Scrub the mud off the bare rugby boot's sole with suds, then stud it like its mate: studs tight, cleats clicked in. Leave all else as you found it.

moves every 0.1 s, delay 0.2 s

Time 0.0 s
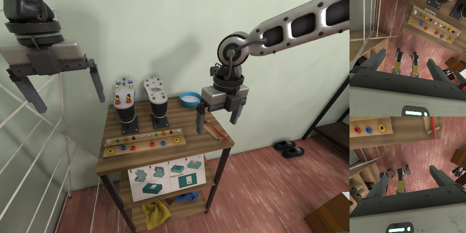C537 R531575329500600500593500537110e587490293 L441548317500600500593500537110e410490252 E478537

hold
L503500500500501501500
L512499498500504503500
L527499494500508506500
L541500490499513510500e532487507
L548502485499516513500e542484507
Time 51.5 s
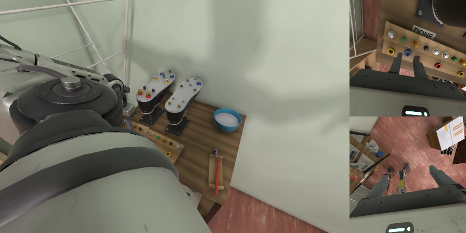C544 R606571216500600500552500415110e581486155 L447625357500600500592500462030e408525315 E558544

L500513501
L500506500
hold
hold
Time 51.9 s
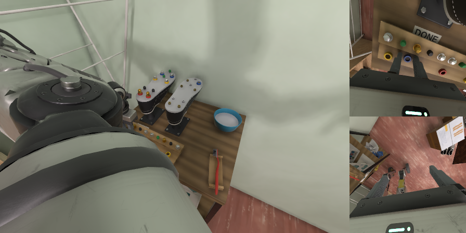C544 R606571215500600500552500415110e581486155 L447630357500600500592500462030e410527319 E558544

L500500500500500501470
hold
hold
hold
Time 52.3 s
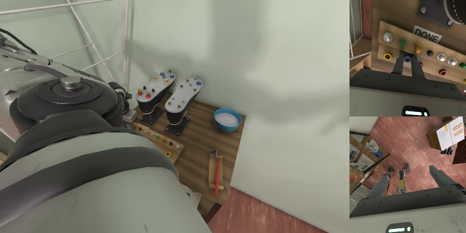C544 R606571216500600500552500415110e581486155 L447630358500600500592500462020e410527319 E558544

hold
hold
L500494500
L500486500e493498489
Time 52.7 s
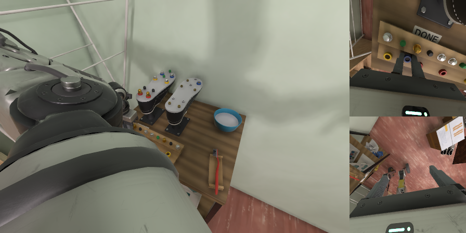C544 R606571216500600500552500415110e581486155 L447630357500600500592500461020e410527319 E558544

L500472500
L501459501
L502451501e491489480
L503448502e492490481
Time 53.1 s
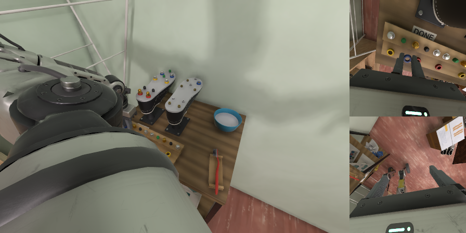C544 R606571216500600500552500415110e581486155 L447616358500600500592501462020e407523313 E558544

L506448505e495492487
L510450508e499494496
L517454514e504496508
L525462520e510501522
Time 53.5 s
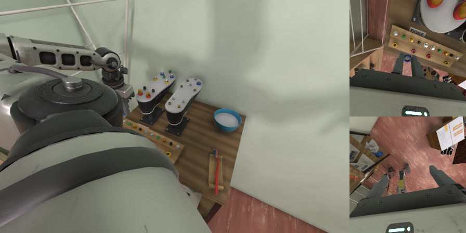C544 R606571216500600500552500415110e581486155 L451593361500600501592501462020e405520307 E558544

L534478526
L540492531
L543500534
L543501534
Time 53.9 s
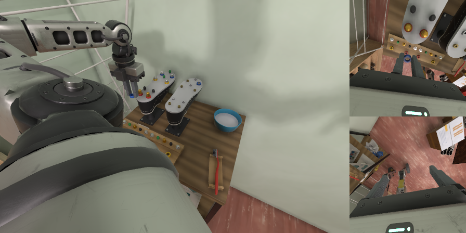C544 R606572216500600500552500415110e581486155 L464585370499600500592500462020e412522321 E558544

L542500533500499499500
L542500533
L542500533501500500500
L542500533
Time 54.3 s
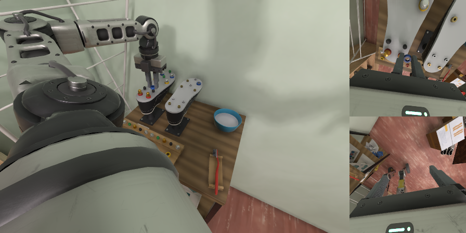C544 R606571216500600500552500415110e581486155 L485585387500600499593499462020e428529338 E558544

L542500533
L542500533
L541500534e557508517
L540500533
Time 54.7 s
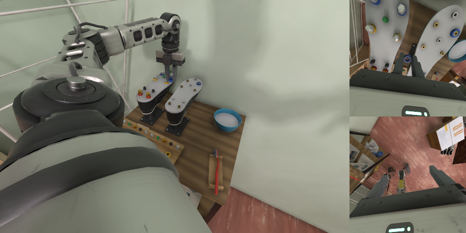C544 R606571216500600500552500415110e581486155 L504586401500600499593500462020e450537349 E558544

L535502528
L526505521
L513503512
hold
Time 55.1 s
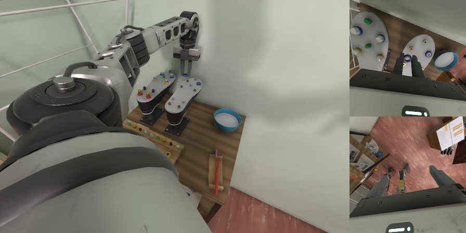C544 R606572216500600500552500415110e581486155 L518587411500600499593500462020e475537352 E558544

L499500501
hold
hold
hold
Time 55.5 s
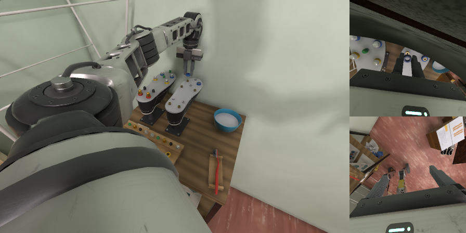C544 R606572216500600500552500415110e581486155 L518587412500600500593500462020e477537352 E558544

hold
L500507500
L500514500
L500515500
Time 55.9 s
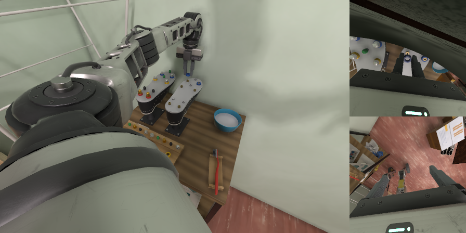C544 R606572216500600500552500415110e581486155 L518588412500600500593500462020e477537352 E558544

L500512500
L500509500
L500507500
L500505500
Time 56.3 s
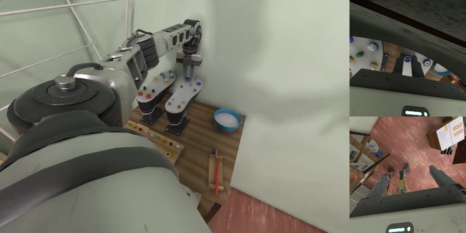C544 R606572216500600500552500415110e581486155 L518594412500600500593500462020e477540352 E558544

L500503500
hold
hold
hold
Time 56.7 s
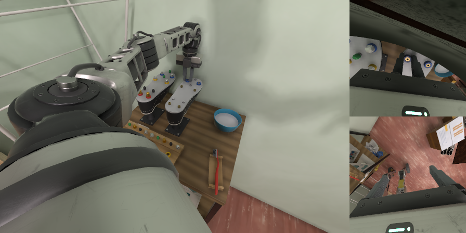C544 R606572216500600500552500415110e581486155 L518595412500600500593500462020e477540352 E558544

L500500500500500500510
hold
hold
hold
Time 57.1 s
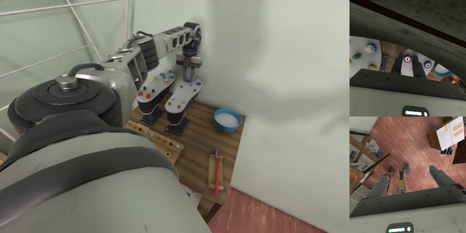C544 R606572216500600500552500415110e581486155 L518595412500600500593500462030e477540352 E558544

L500497500
L500492500
L499484497
L498475492
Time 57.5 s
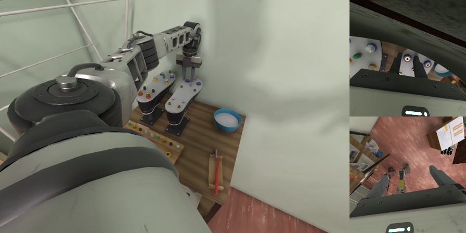C544 R606572216500600500552500415110e581486155 L518594412500600500593500462030e477540352 E558544

L495476482
L491486469
L488495460
L487499455
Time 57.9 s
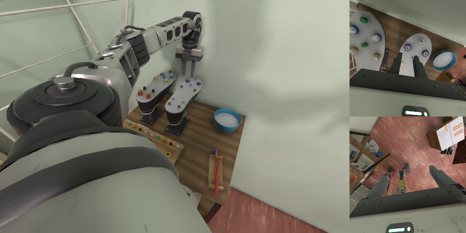C544 R606572216500600500552500415110e581486155 L515585404500600501593500462030e465537352 E558544

L487500452
L487500451
L487501451
L487502451
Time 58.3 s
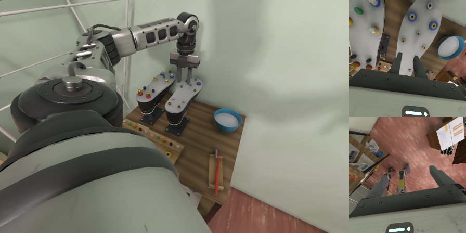C544 R606572216500600500552500415110e581486155 L509584383500600501593501462030e447535348 E558544

L487503452
L487506452
L487509452
L487512453
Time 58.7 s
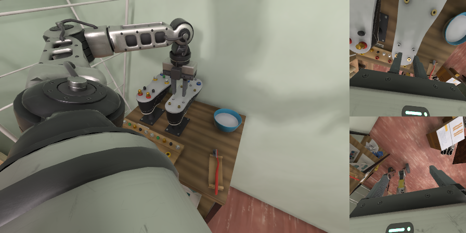C544 R606572216500600500552500415110e581486155 L503586362500600501592500462030e434531342 E558544

L488516455
L488522457e488496490
L489527460e492498493
L491532466e497499497
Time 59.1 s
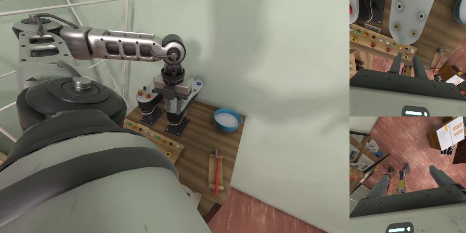C544 R606572216500600500552500415110e581486155 L498593342500600501593500462030e426528337 E558544

L492538471
L494543478
L496544485
L498540492
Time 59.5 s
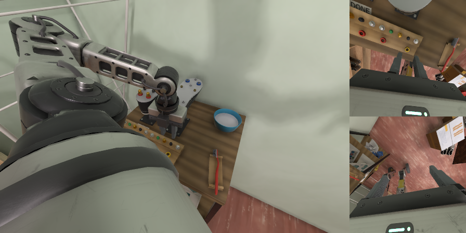C544 R606572216500600500552500415110e581486155 L494612329500600500593500462030e427528337 E558544

L499531497
L499516499
hold
hold
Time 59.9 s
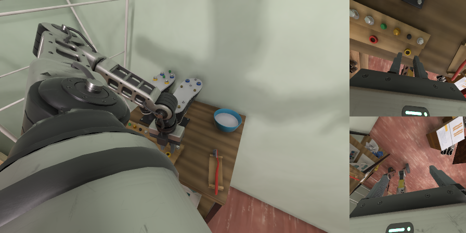C544 R606572216500600500552500415110e581486155 L493623327500600500593500462030e432532341 E558544

hold
hold
hold
hold
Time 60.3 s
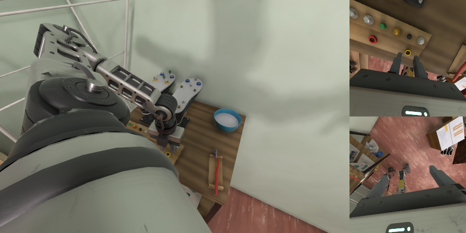C544 R606572216500600500552500415110e581486155 L493623327500600500593500462030e432532341 E558544

L501511500
L501521500
L500520500500501500500
L499513500
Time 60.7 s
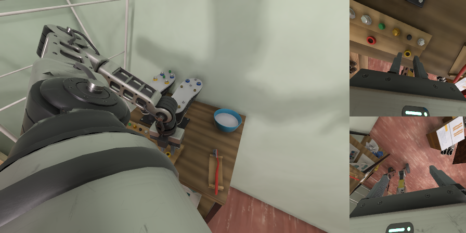C544 R606572216500600500552500415110e581486155 L493628327500600500592500462030e434534342 E558544

L500507500
hold
hold
L500500500500500500470
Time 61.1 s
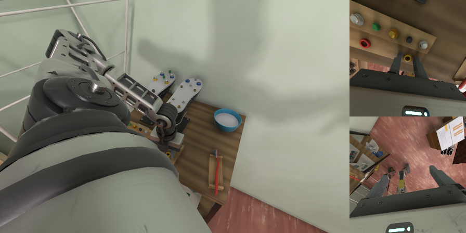C544 R606572216500600500552500415110e581486155 L493631327500600500592500461030e436536343 E558544

hold
hold
hold
hold
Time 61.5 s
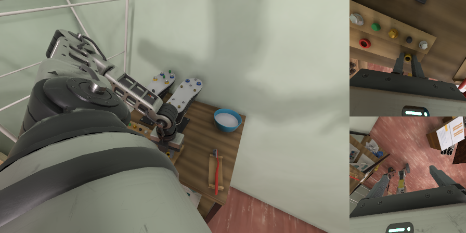C544 R606572216500600500552500415110e581486155 L493631327500600500592500461020e436536343 E558544

hold
L500494500
L500487500
L500474501
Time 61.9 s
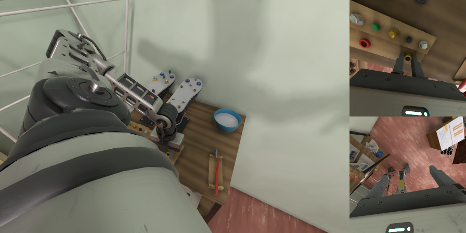C544 R606572216500600500552500415110e581486155 L493629327500600500592500461020e435535343 E558544

L501463504
L504456508
L506454513
L510456519
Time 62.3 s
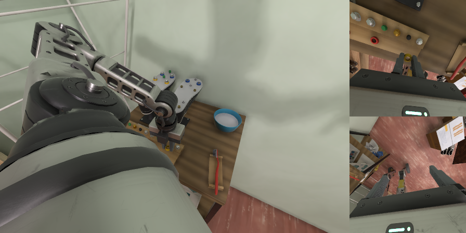C544 R606572216500600500552500415110e581486155 L494615329500600500592500461020e430529339 E558544

L513460526
L515465532
L517470536
L519476540500501500500
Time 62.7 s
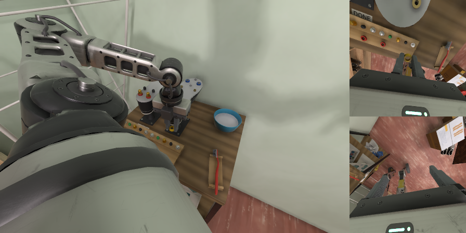C544 R606572216500600500552500415110e581486155 L499597340500600500592500461020e429528338 E558544

L521481542
L521486544
L521490545
L522493545
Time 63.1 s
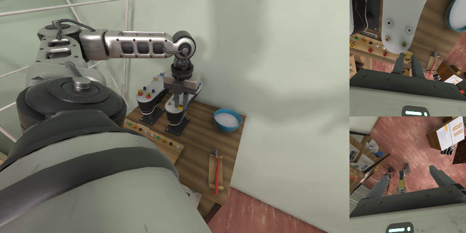C544 R606572216500600500552500415110e581486155 L508588358500600499592500461020e438533344 E558544

L522495545e533508514
L522497546
L521499545
L517504537
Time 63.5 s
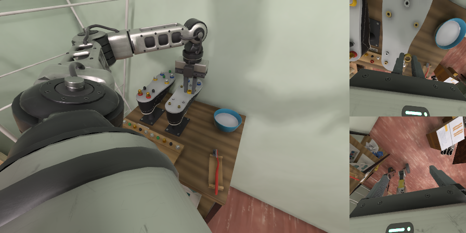C544 R606572216500600500552500415110e581486155 L518585378500600499592500461020e452537350 E558544

L513506527
L507504515
hold
L500501501
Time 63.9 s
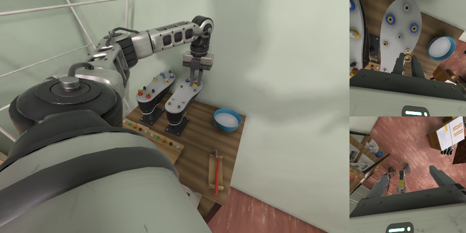C544 R606571216500600500552500415110e581486155 L524587389500600499592500461020e463539352 E558544

hold
hold
hold
hold
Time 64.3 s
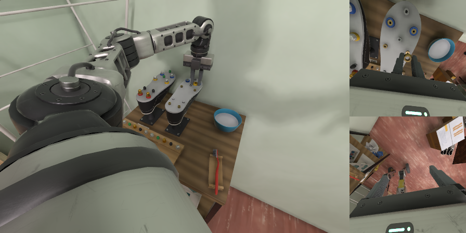C544 R606571216500600500552500415110e581486155 L524587390500600500592500461020e463539352 E558544

L500507500
L500514500
L500515500
L500512500
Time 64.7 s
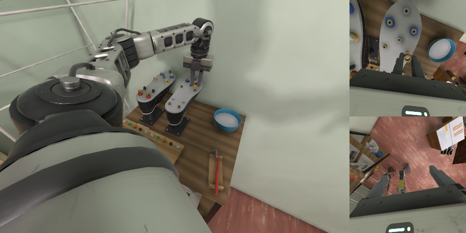C544 R606571216500600500552500415110e581486155 L524590390500600500592500461020e463539352 E558544

L500510500
L500507500500501500500
L500505500
L500503500
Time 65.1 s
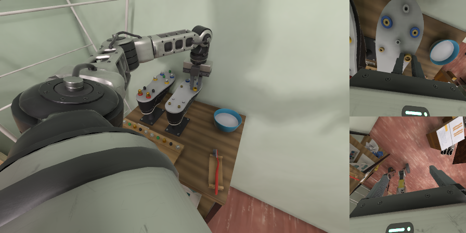C544 R606571216500600500552500415110e581486155 L524595390500600500592500460020e463541351 E558544

hold
hold
L500500500500500500510
hold
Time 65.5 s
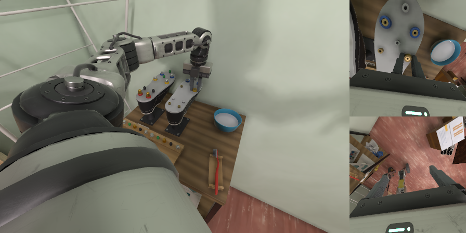C544 R606571216500600500552500415110e581486155 L524595390500600500592500460023e463541351 E558544

hold
hold
L500499500
L500494500
